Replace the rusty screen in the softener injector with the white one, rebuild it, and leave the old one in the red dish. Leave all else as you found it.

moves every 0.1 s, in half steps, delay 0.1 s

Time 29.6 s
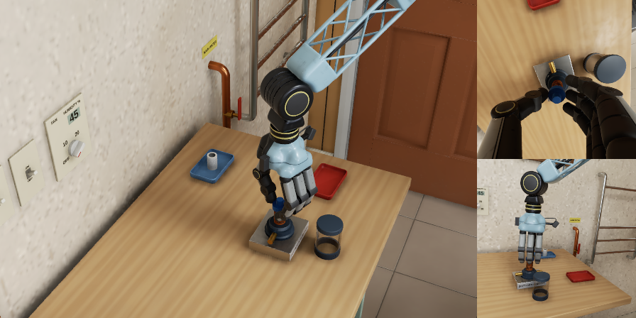C538 R524745525500600500569500427031t500473676i530524678m500527678r470525677e614612561

hold
Ri500498499r500498500
Rm500493498r500498500
R500498500t500504499
R500486500
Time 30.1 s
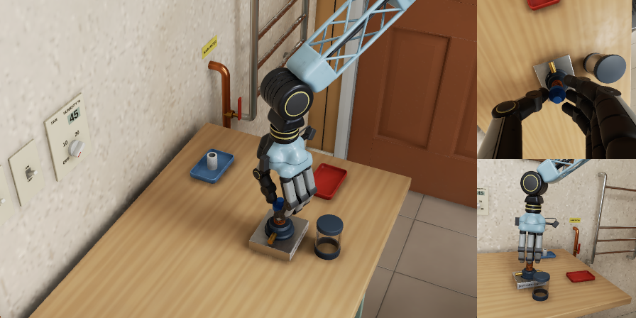C538 R524745525500600500569500427029t500474676i530521677m500526679r470522677e614612561

R499474496
R488468487
R471474476
R449498459
R432526446e438554476
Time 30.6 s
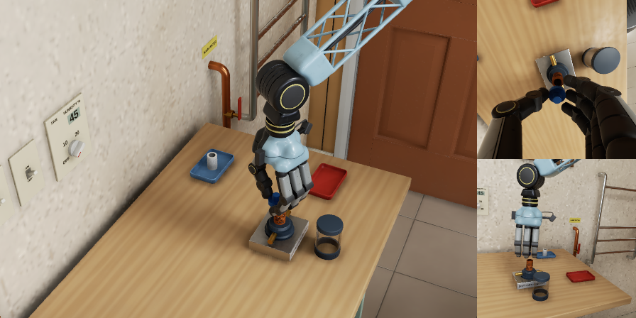C538 R520739521500600500569500427029t500474676i530521677m500526679r470522677e614611559

R426552440
R427566441
R434574445
R441580452
R457576463
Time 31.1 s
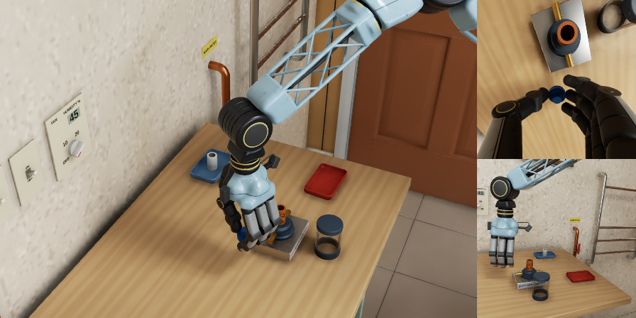C538 R502754507501600500569499428029t500474676i530521677m500526679r470522677e596628551

R474566477
R489544491
R496528499
R499512503
hold
